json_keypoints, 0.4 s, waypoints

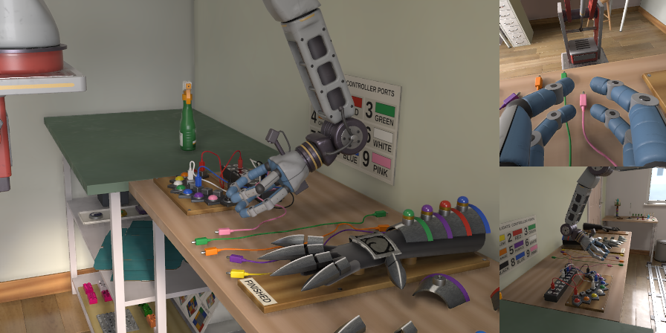R 530 -89 64, -86 11 -50, 14 99 -4, 17, tips 18 -17 146, 18 16 146, -18 17 147, -18 -16 147. Base. Camera 81 -1144 451, 39 88 -26, 92 -40 1
{"arm": {"points": [633.4, -101.4, 124.3, 527.8, -107.0, 64.7, 533.1, -70.4, 63.3], "thumb": [18.4, -16.6, 146.4], "index": [18.4, 16.4, 146.4], "middle": [-18.4, 16.6, 146.6], "ring": [-18.4, -16.4, 146.6]}, "base": [0.0, 0.0, 0.000]}

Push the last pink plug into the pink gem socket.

{"arm": {"points": [627.2, -102.0, 110.9, 521.2, -107.9, 52.1, 525.4, -72.0, 52.0], "thumb": [18.4, -16.0, 146.9], "index": [18.4, 16.0, 146.5], "middle": [-18.4, 16.5, 146.5], "ring": [-18.4, -17.0, 146.5]}, "base": [0.0, 0.1, 0.000]}
